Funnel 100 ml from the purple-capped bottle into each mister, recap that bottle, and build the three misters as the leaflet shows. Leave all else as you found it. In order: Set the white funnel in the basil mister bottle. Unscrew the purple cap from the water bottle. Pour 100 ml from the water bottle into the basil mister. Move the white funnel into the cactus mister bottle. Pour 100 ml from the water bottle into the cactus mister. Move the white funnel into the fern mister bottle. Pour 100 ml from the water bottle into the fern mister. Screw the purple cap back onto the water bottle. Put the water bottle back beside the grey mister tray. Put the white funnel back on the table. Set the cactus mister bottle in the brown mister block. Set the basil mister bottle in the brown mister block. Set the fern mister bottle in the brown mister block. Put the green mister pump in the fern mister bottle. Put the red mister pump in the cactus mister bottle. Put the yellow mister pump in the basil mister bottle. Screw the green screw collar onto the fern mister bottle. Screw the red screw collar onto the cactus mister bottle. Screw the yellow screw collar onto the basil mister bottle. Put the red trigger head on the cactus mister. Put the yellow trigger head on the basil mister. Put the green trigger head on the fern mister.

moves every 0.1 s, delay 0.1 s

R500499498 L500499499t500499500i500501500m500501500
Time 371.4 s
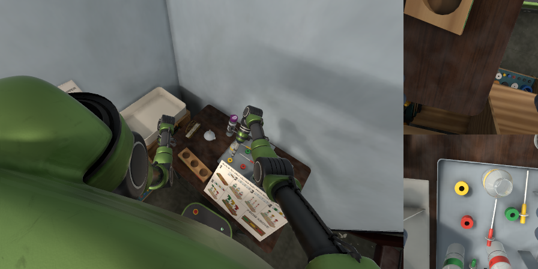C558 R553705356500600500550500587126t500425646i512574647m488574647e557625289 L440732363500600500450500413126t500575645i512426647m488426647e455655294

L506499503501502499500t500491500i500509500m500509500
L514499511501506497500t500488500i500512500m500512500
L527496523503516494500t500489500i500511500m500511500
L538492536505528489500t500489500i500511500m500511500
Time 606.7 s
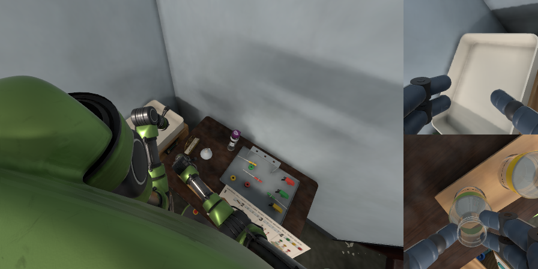C558 R471728326502600496531496405019t500481645i512517647m488516646e529650246 L440659374468563571572565475040t500529645i512472646m488473647e458657266

R501501498t500497500i500503500m500503500
Rt500496500i500504500m500504500
Rt500491500i500510499m500510500
Rt500494500i500508499m500511500
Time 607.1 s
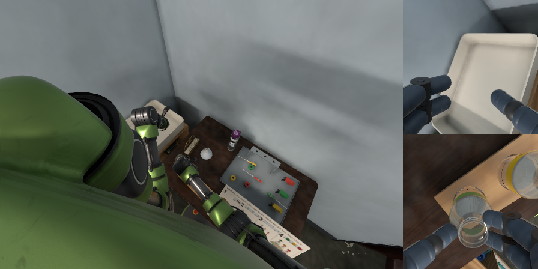C558 R471729326502600496531496405027t500477645i512521647m488520646e529650246 L440659374468563571572565475040t500529645i512472646m488473647e458657266

Rm500507500
Ri500502500m500502500
Rt500499500
hold
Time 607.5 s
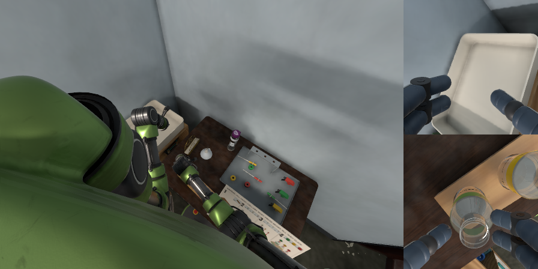C558 R471729326502600496531496405040t500472645i512528646m488529646e529650246 L440659374468563571572565475040t500529645i512472646m488473647e458657266

hold
R500493499
R500485500500501501500t500503500i500496500m500496500
R501473501499504501500t500504500m500495500
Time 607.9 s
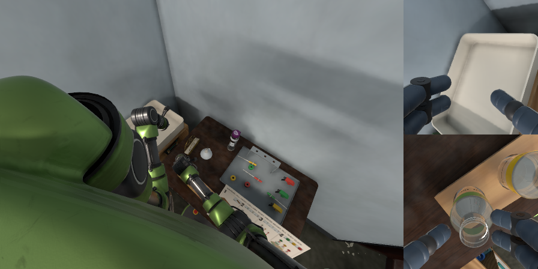C558 R471727326502600496531496405039t500471645i512528646m488528646e529650246 L440659374468563571572565475040t500529645i512472646m488473647e458657266

R503464502497509502500i500496500
R512464504492521505500t500501500i500499500m500499500
R523470506488533508500t500505499i500496499m500496499
R534480507486543510500t500502500i500498500m500498500
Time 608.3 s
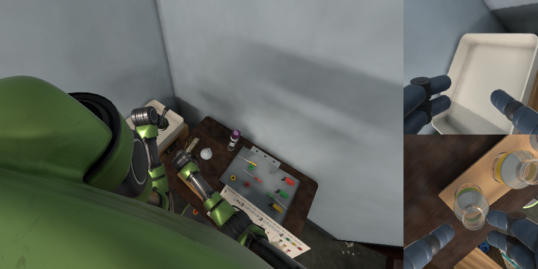C558 R474717327496599490513491401032t500475645i512524646m488524646e531650247 L440659374468563571572565475040t500529645i512472646m488473647e458657266

R541489508486548510500t500505499i500496499m500496499
R546496507486551510500t500500501i500499501m500500501
R549501507487552509500t500504499i500497499m500497499
R552504507489552508500t500498501i500502501m500501501
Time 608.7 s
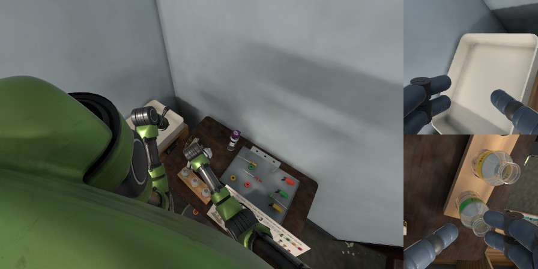C558 R485714329479596482470477408026t500478645i512521646m488521646e534651248 L440659374468563571572565475040t500529645i512472646m488473647e458657266

R554507507490553507500t500499501i500501501
R557508507491553506500
R559510507492554505500
R563511505493554503500
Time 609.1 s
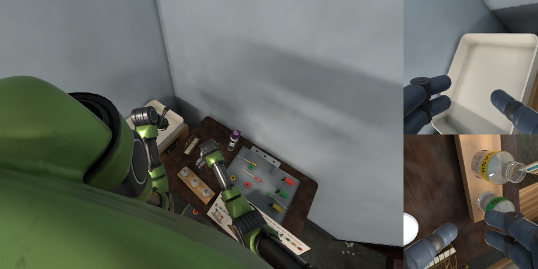C558 R502716332462592489427463442028t500477646i512522647m488522647e540652248 L440659374468563571572565475040t500529645i512472646m488473647e458657266

R565513503493554502500
R568514501494554501500
R571515498494554499500
R574516495494554497500
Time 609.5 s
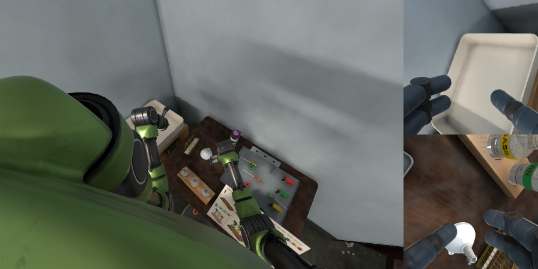C558 R525721334458591508409458502028t500477646i512522647m488522647e548653245 L440659374468563571572565475040t500529645i512472646m488473647e458657266

R576517492494554496500
R578518486494554495500
R579519481495554493500
R580519475494553491500
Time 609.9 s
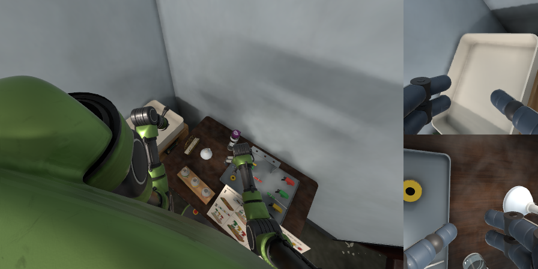C558 R546726332470593522421463549028t500477646i512522647m488522647e551654243 L439659374468563571572565475040t500529645i512472646m488473647e458657266

R580519469494553490500
R579520463493553489500
R577521457492553487500
R573521451491552486500
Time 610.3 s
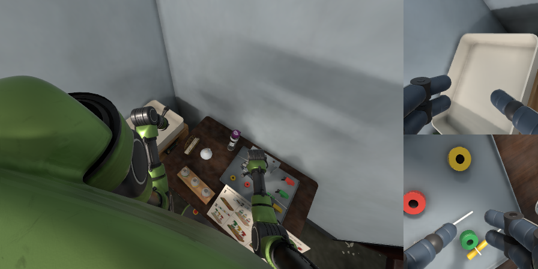C558 R571733323494596527459473587028t500477646i512522647m488522647e555655240 L439659374468563571572565475040t500529645i512472646m488473647e458657266

R569523446490551485500
R562526443490548484500
R553529444489544484500
R538527455491534487500
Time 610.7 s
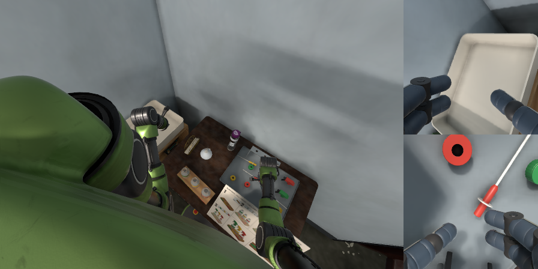C558 R594741307521597512508486599028t500477646i512522647m488522647e559655239 L439659374468563571572565475040t500529645i512472646m488473647e458657266

R524522468494523491500
R512514481496513495500
hold
hold
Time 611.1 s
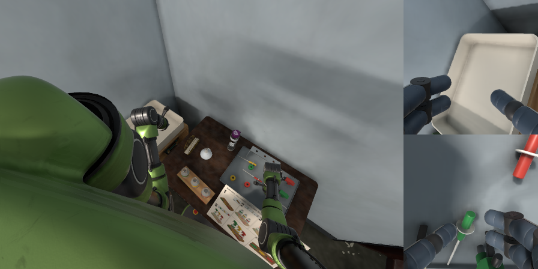C558 R602747296531595499532491594028t500477646i512522647m488522647e562654241 L439659374468563571572565475040t500529645i512472646m488473647e458657266

R500500499
hold
hold
R501505499
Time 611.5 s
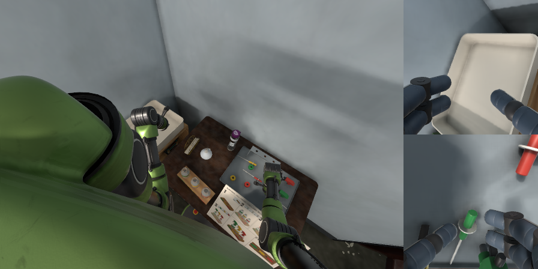C558 R602748296532595498533491594028t500477646i512522647m488522647e562654242 L439659374468563571572565475040t500529645i512472646m488473647e458657266

R503510498
R505517498501499500500
R507521498
R506519498
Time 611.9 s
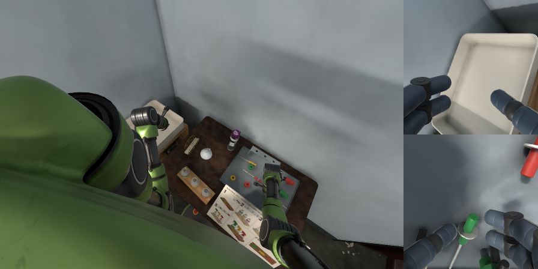C558 R603752296532595498532491594028t500477646i512522647m488522647e564653245 L439659374468563571572565475040t500529645i512472646m488473647e458657266

R505514498
R502508498
hold
hold
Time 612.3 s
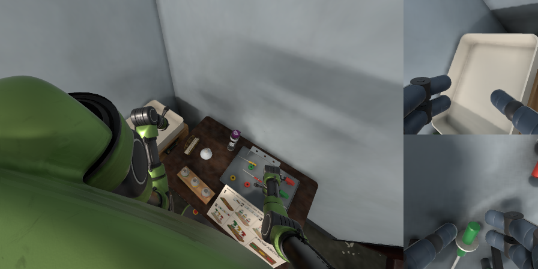C558 R605756296532595499532491594028t500477646i512522647m488522647e565652247 L439659374468563571572565475040t500529645i512472646m488473647e458657266

Rt500505500i500495500m500495500
Rt500506500i500494500m500494500
Rt500506500i500494500
Rt500506500i500494500m500494500
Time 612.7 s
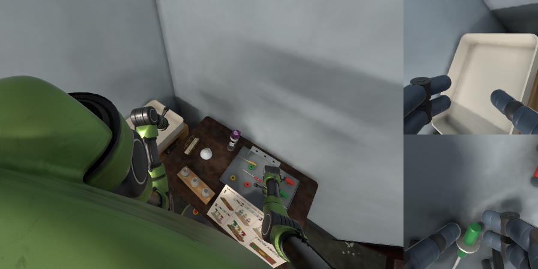C558 R605756296532595499532491594019t500482646i512518647m488518647e565652248 L439659374468563571572565475040t500529645i512472646m488473647e458657266

Rt500506500i500494500m500494500
Rt500506500i500494500m500494500
Rt500506500i500494500m500494500
Rt500501499i500494499m500499499
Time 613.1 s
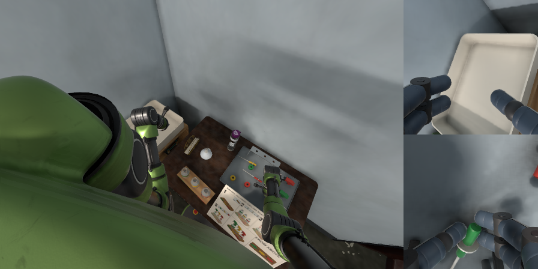C558 R605756296532595499532491594008t500488646i512512647m488513647e565652248 L439659374468563571572565475040t500529645i512472646m488473647e458657266

Rt500500499i500493499m500499499
Rt500505498i500498499m500495498
R500498499t500508498i500498499m500494499
R500492499t500507498i500499499
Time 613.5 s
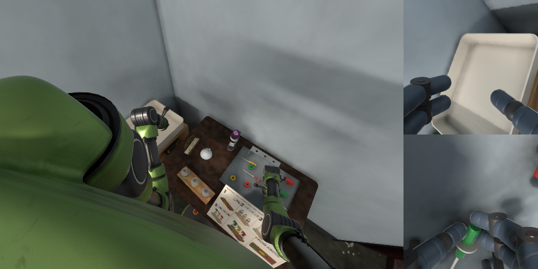C558 R605756296532595499532491594005t500488646i512509647m488512647e565652247 L439659374468563571572565475040t500529645i512472646m488473647e458657266

R500485499
R500480499i500497499m500494498
R500478500
R500483499
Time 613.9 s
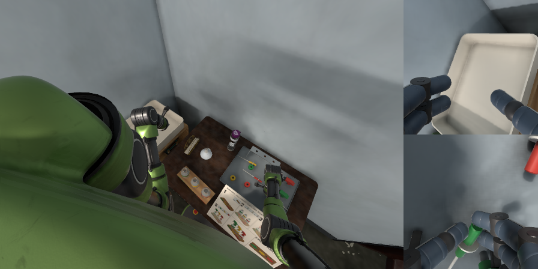C558 R605752296532595499532490594005t500489646i512509647m488513648e564653245 L439659374468563571572565475040t500529645i512472646m488473647e458657266

hold
hold
hold
Rm500493497
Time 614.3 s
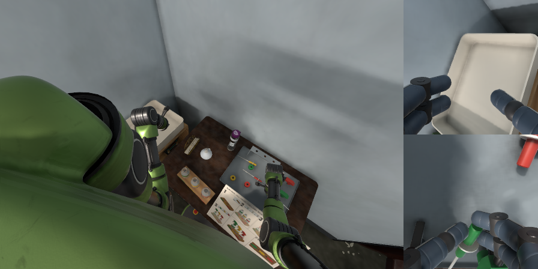C558 R605748296532595499532491594004t500489646i512509647m488512648e563654242 L439659374468563571572565475040t500529645i512472646m488473647e458657266

hold
hold
R499495502501500501500
R497490506503499501500
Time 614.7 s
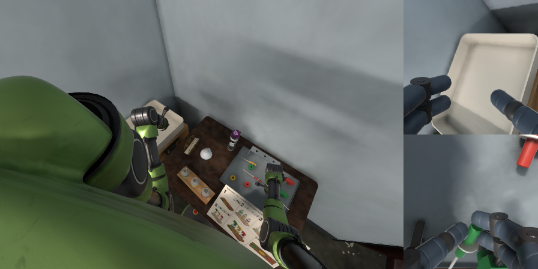C558 R605748296532595499532490594004t500489646i512509647m488512648e563654242 L439659374468563571572565475040t500529645i512472646m488473647e458657266

R487483518508497503500
R473478529513494504500
R456476539517493506500
R441478543520492508500
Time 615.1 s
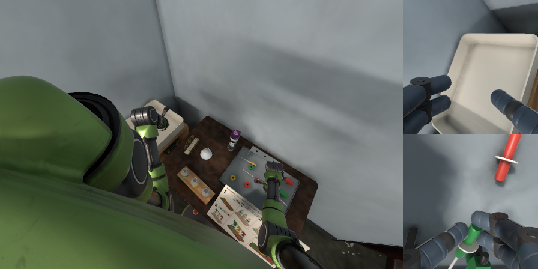C558 R598743304528595511528481594004t500489646i512509647m488512648e560655238 L439659374468563571572565475040t500529645i512472646m488473647e458657266

R431479544521492509500
R424481541521492511500
R421480537520492512500
R418479532520493513500
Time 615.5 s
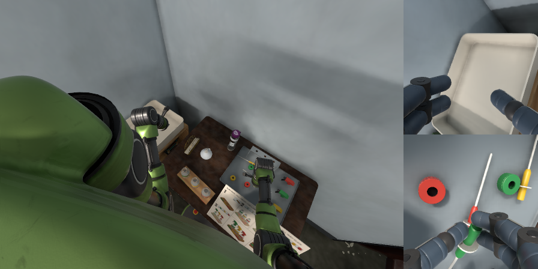C558 R575736318516593533523464590004t500489646i512509647m488512648e555656233 L439659374468563571572565475040t500529645i512472646m488473647e458657266

R417476527519494514500
R416474523519495515500
R416472519518495516500
R416469516517496517500
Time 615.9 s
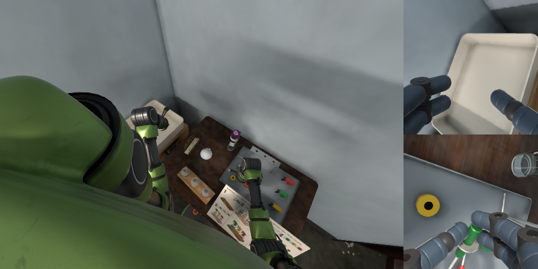C558 R552730326503587550524451584004t500489646i512509647m488512648e553657228 L439659374468563571572565475040t500529645i512472646m488473647e458657266

R417466512516496518500
R417464509515496519500
R418461505514497519500
R419459502513497520500
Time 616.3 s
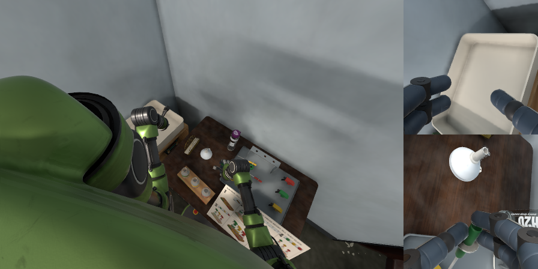C558 R526719330486576563530442576004t500489646i512509647m488512648e552657224 L440659374468563571572565475040t500529645i512472646m488473647e458657266

R421455500513498521500
R422453497512498522500
R424451494511498524500
R426450491511498525500
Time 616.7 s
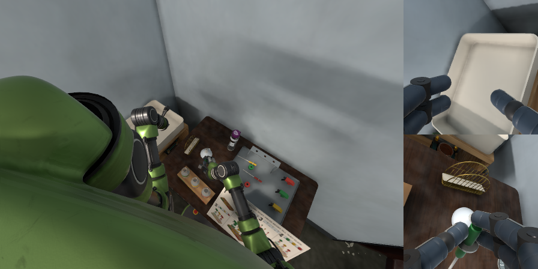C558 R498703331467560573543441568004t500489646i512509647m488512648e552658220 L440659374468563571572565475040t500529645i512472646m488473647e458657266

R432451489510498526500
R439455487508499525500
R452467486506499523500
R465480486505499520500
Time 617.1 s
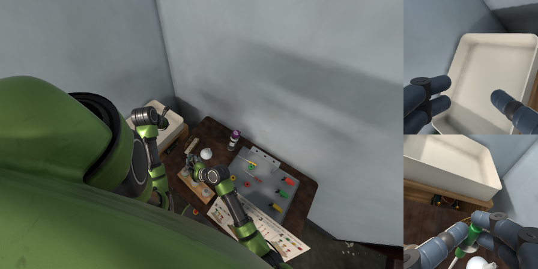C558 R479690328454545577556447564004t500489646i512509647m488512648e552658219 L440659374468563571572565475040t500529645i512472646m488473647e458657266

R479495487503499515500
R490504490502499510500
R497505493
R500504496501499503500
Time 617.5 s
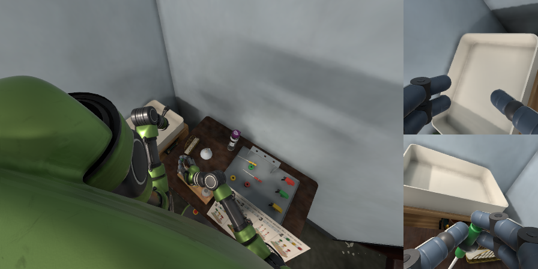C558 R472688324447534578563455563004t500489646i512509647m488512648e554658216 L440659374468563571572565475040t500529645i512472646m488473647e458657266

hold
hold
hold
hold
